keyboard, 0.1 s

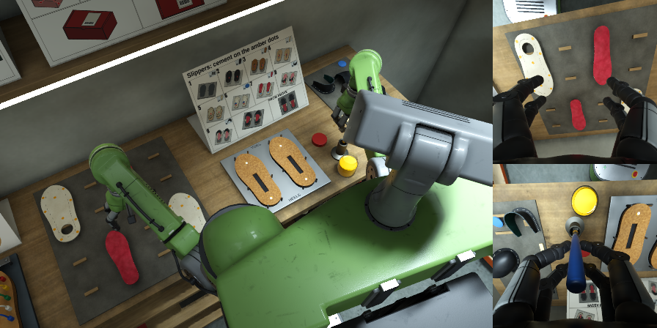R 311 1037 829, -1 100 2, -86 0 -51, 9, tips 18 -11 146, 18 14 146, -18 6 145, -18 -4 145. L -302 1011 495, 1 100 0, -94 1 -35, 96, tips 19 56 147, 18 -56 146, -18 -56 147, -18 56 147. Base. Camera 1192, 0 84 54, 100 0 0

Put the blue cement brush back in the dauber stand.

R> f6 x9
